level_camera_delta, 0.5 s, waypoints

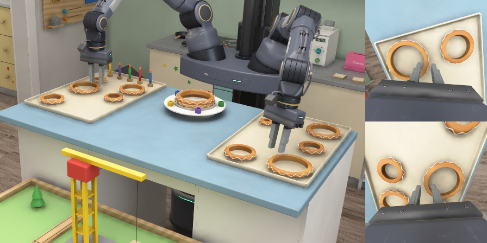R -295 652 1925, 0 100 1, -94 0 35, 27. L 303 651 1400, -13 99 -11, -64 1 77, 26. Base. Camera 704, 2 39 92, 100 -5 0

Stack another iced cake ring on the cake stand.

R499500500500500500500 L499527501500500500500 B500500500
